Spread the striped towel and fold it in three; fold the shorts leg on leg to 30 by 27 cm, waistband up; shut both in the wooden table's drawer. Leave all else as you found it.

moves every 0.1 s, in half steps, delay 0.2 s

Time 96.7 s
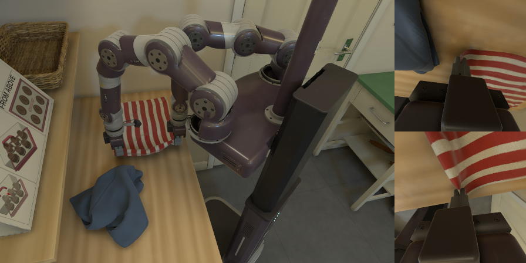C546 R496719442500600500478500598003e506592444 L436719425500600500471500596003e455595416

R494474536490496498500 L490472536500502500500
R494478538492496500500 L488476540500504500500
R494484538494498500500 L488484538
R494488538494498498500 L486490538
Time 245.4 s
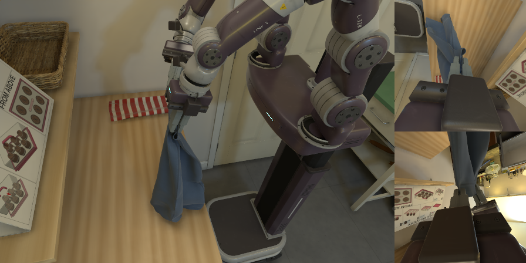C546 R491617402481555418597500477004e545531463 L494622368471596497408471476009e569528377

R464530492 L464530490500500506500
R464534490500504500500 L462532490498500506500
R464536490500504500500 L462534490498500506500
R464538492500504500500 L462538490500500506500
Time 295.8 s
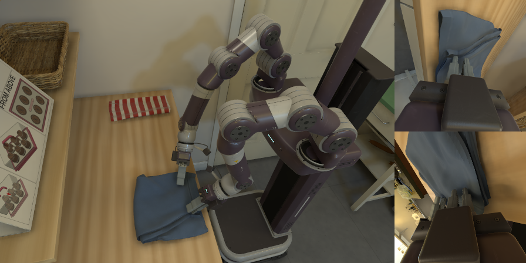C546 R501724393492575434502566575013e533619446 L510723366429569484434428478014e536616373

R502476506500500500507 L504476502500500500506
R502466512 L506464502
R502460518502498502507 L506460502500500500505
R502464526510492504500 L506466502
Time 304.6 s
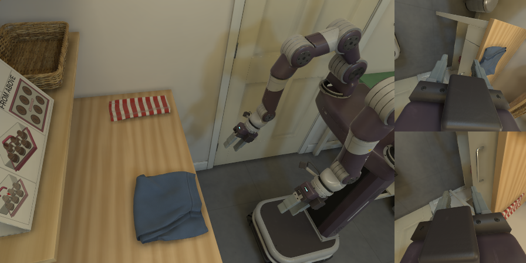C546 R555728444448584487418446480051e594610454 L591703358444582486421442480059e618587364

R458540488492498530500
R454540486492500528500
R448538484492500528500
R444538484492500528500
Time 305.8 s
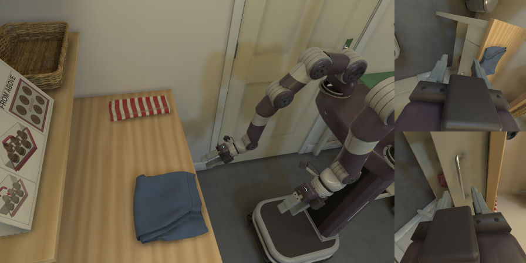C546 R528749438415547478454412488051e593655455 L591703358444582486421443480059e618587364

hold
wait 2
R500498498
hold
hold
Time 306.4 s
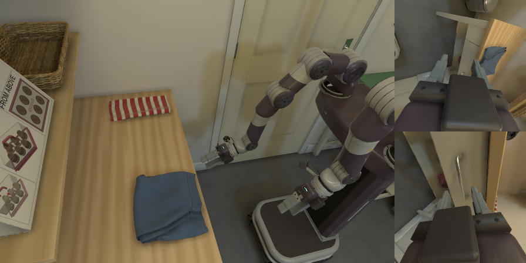C546 R528749438415547478454412488051e593655455 L591703358444582486421443480059e618587364

hold
R498500500500500502496
R492502498500500502490
R484506496
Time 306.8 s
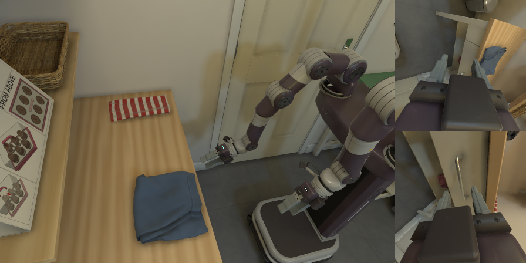C546 R527749437415547478454412488050e593655455 L591703358444582486421443480059e618587364

R478510494500500500492
R474514494
R470514492500498500495
R468514492
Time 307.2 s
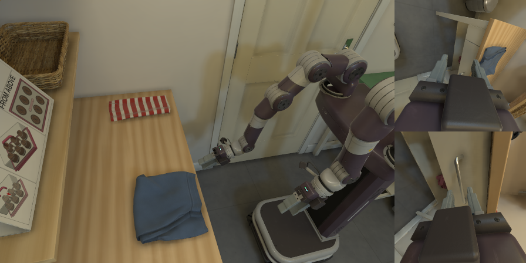C546 R523752436414547478455412488033e593658455 L591703358444582486421443480059e618587364

R468514492
R472512492
R478510494
R484508496
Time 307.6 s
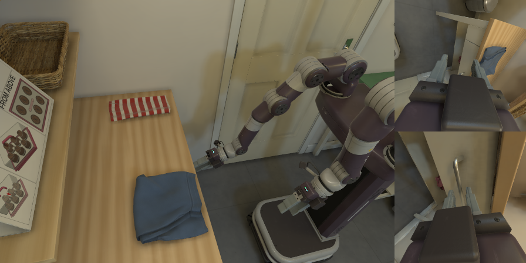C546 R516755435415547477455412488028e593664455 L591703358444582486421443480059e618587364

R490506496
R496502498
hold
hold
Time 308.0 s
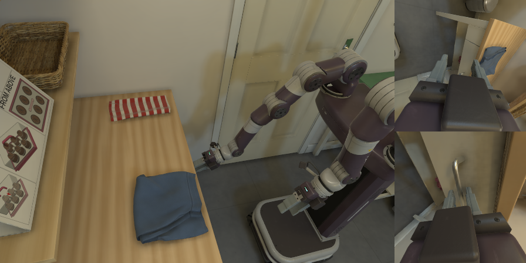C546 R512757434415547477455412488028e594669455 L591703358444582486421443480059e618587364

hold
hold
R502498500500500500488
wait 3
R502496500500500502491
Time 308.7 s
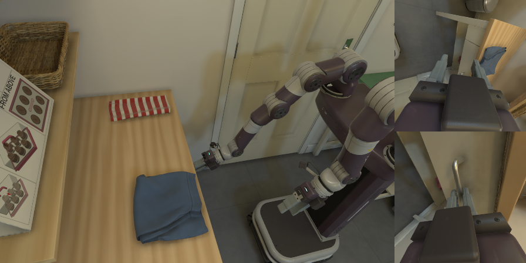C546 R512757434415547477455412488016e594669455 L591703358444582486421443480059e618587364

hold
R504500502500500500500
hold
hold
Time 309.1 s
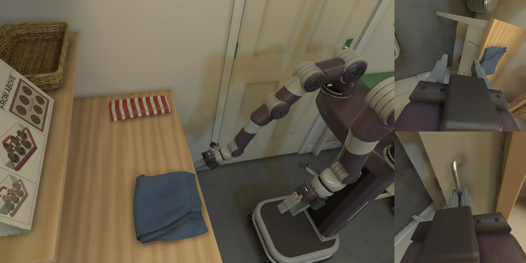C546 R512757434414546477455411488010e594669455 L591703358444582486421443480059e618587364

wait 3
R506500502
R510500502500500498500
R516502504
R518502506
R518502506500498496500
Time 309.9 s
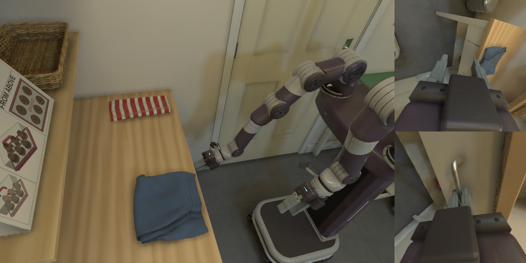C546 R513757434414546477455411488010e594669455 L590703358444582486420443480059e618587364

R518502506
R518504506
R518504506500500498500
R518504504502500496500
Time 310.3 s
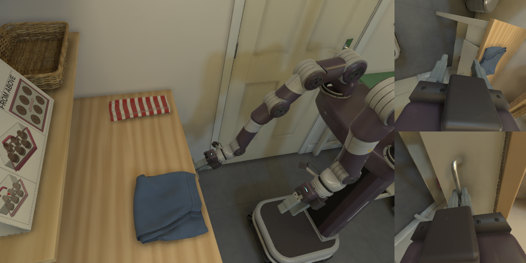C546 R515757434415547477454412488010e594667455 L591703357444582486421443480059e618587364

R514504504
hold
hold
hold
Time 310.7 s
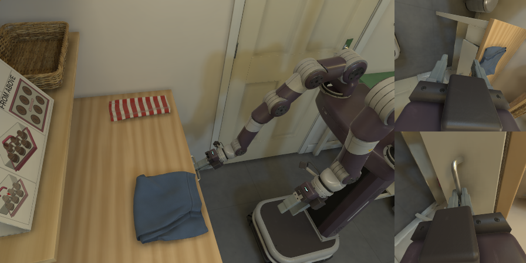C546 R517757435415548477453412487010e594666455 L591703358444582486421442480059e618587364

R514504504
R522504506
R532504510500500496500
R538504512
R544504514502500494500
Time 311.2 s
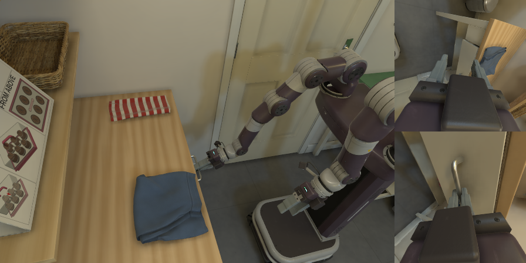C546 R519757435416548477453412487010e594665455 L590703357444582486421443480059e618587364

R548504514502500494500
R552504516502500494500
R550504516502500494500
R550504516502500494500
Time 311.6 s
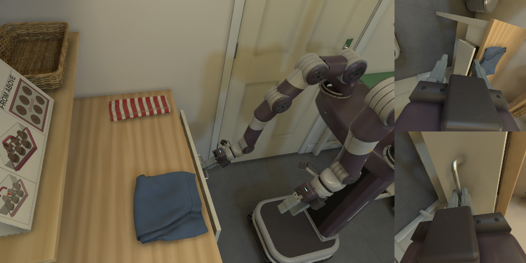C546 R527757437417551477451414487010e594662456 L591703357444582486421443480059e618587364

R550504516502500494500
R550504518502500494500
R550504518502500492500
R550504518502500492500
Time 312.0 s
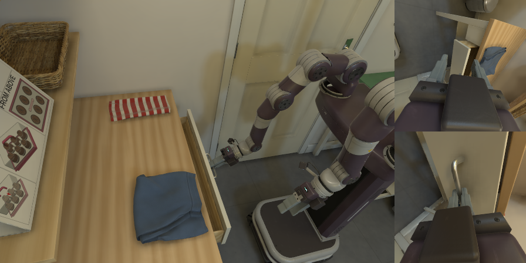C546 R537757440418553477449415486010e595658456 L591703357444582486421443480059e618587364

R552506518502500492500
R552506518502500492500
R552506520504500492500
R550506520504502492500
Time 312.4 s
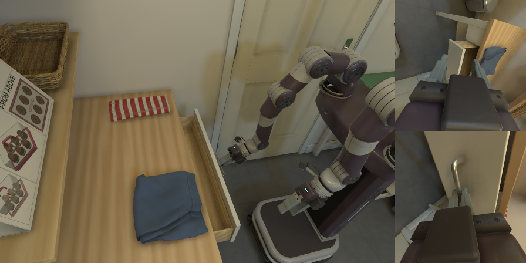C546 R546757442421557477445418485010e596656456 L591703357444582486421443480059e618587364

R552506520504502490500
R552506520504500490500
R552506520504500492500
R552506522504502492500
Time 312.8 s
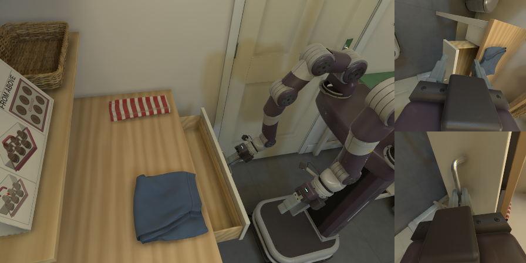C546 R556757445424561478441420484010e597653457 L591703357444582486421443480059e618587364

R552506522504502490500
R548506520504502492500
R542506518504500492500
R534506516
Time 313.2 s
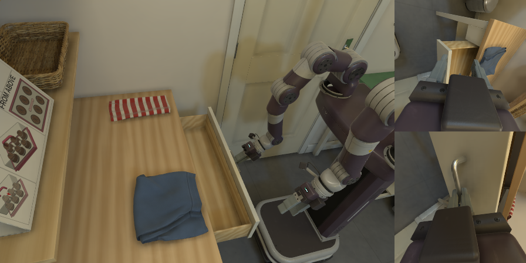C546 R566757447426564479438423483010e598652457 L591703357444582486421443480059e618587364

R524506514
R516506512502502496500
hold
hold
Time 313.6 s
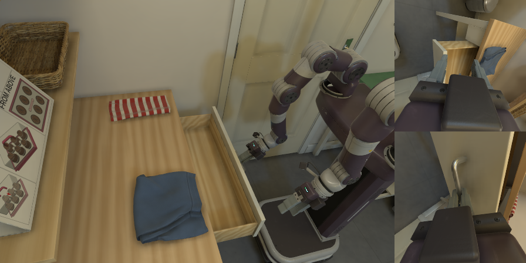C546 R571757449428566479436425483010e599652458 L591703357444582486421443480059e618587364

hold
R508506510
R512506510504502496500
R518506512
R520506512504502496500
R520506510504504496500
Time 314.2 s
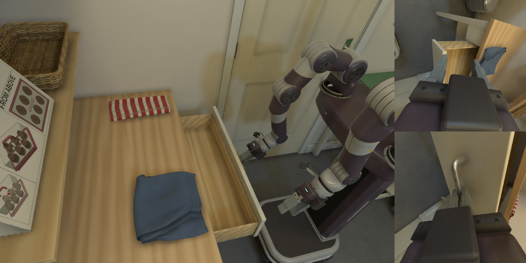C546 R571757449428567480436425483010e599651458 L591703357444582486421443480059e618587364

R520504510
R520504510
R520504510502502496500
R518504510
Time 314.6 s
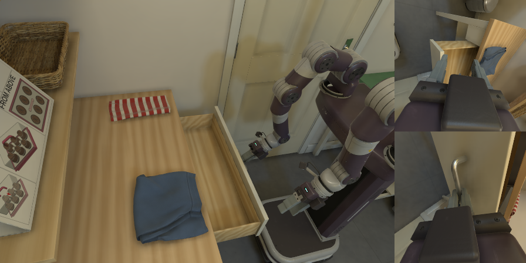C546 R574757450429567481435426483010e600651457 L591703357444582486421443480059e618587364

R518504508504504496500
R518504508
R520504508502502496500
R522504508
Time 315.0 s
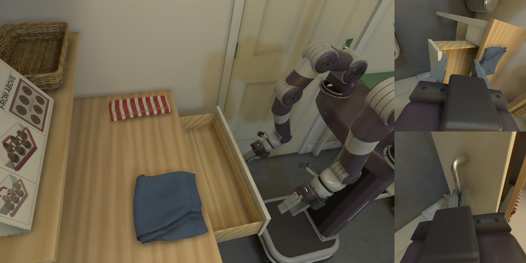C546 R576757450429568483434427482010e600651456 L591703357444582486421443480059e618587364

R520504508
R520504508500502496500
R518504508
R518504508502500494500
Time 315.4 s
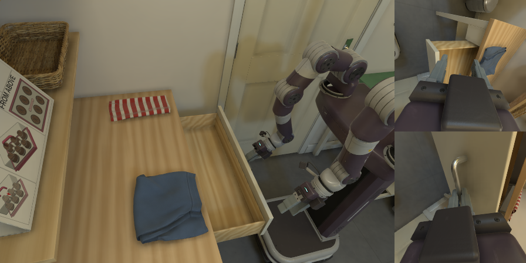C546 R579757451429569483434427482010e601651456 L591703357444582486421443480059e618587364

R518504506
R520504508
R520504508
R520504508
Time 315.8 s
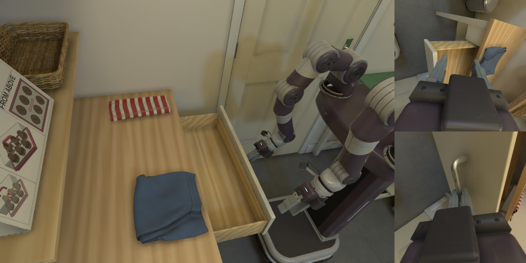C546 R581757451431570483432429482010e601651456 L591703357444582486421443480059e618587364

R520504508500502496500
R522504508
R520504506
R518504506500500496500
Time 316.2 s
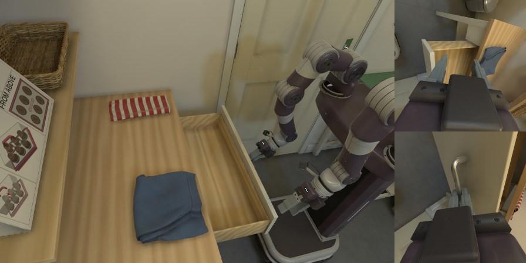C546 R584757452431570483432429482010e602651456 L591703357444582486421443480059e618587364

R518504506
R520504506
R520504506502502496500
R520504506
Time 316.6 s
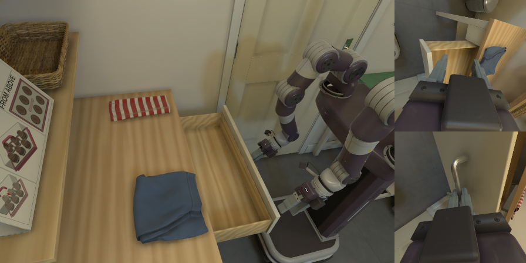C546 R586757453431571483432429482010e603652456 L591703357444582486421443480059e618587364

R520504506500500496500
R520504506500500496500
R520504506
R520504506500500496500
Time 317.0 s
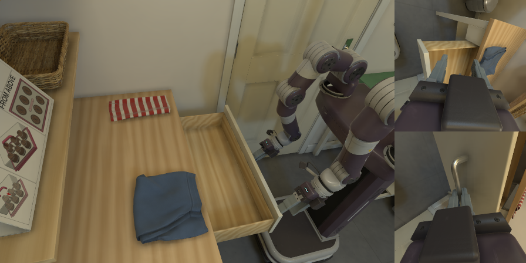C546 R589757453432572484431430482010e603652455 L591703357444582486421443480059e618587364

R520504506
R520504506500500494500
R520504506
R520504506
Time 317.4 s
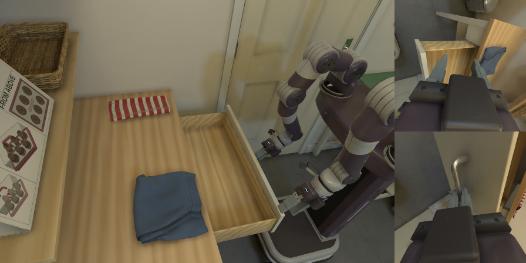C546 R591757454432572484430431481010e604652456 L591703357444582486421443480059e618587364

R520504506
R520504506500502496500
R520504506
R518504506500500496500
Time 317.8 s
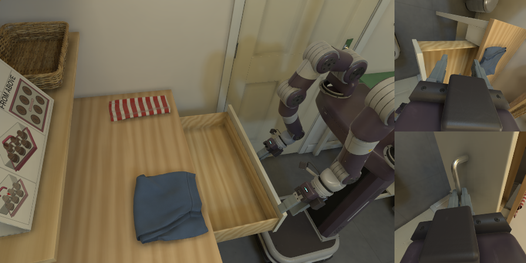C546 R594757455433573484430431481010e605653456 L591703357444582486421443480059e618587364

R518504506500500496500
R518504506
R520504506
R520504506500502496500
